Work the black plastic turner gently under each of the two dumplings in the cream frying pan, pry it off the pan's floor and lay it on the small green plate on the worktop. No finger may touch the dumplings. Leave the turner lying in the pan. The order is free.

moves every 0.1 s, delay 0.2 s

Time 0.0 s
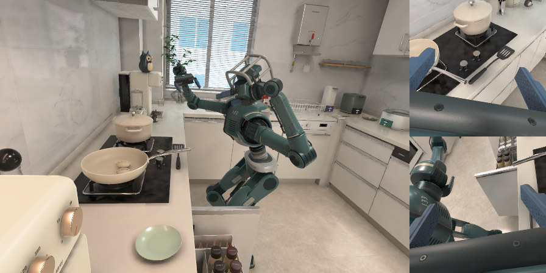C520 R485547585541540418409520464110e489584669 L527543498424538553564531570110e607586459

hold
R500498500 L500498500
R500493500e500494500 L500494500e500494500
R500487500e500487500 L500488500e501487501
R500482500e500481501 L500482500e502481501
R500478500e500477500 L500477500e500477500
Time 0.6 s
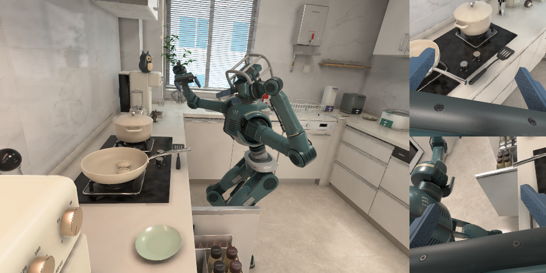C520 R485545585541540418409520464110e489583669 L527541498424538553564531570110e606585459

R500473500e500474499 L500472500e496474498
R500472500e500473499 L500472500e495475498
R500474500e500475499 L500475500e497476499
R500478500e500478499 L500477500e499478500
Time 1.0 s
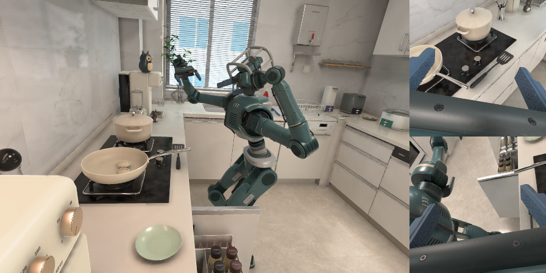C520 R485534585541540418409520464110e489573669 L527530498424538553564531570110e606575458

R500483500e500483500 L500482500e501482500
R500484500e500484500 L500484500e500485500
R500485500e500485500 L500485500e502484500
R500485500e500485500 L500485500e501484501
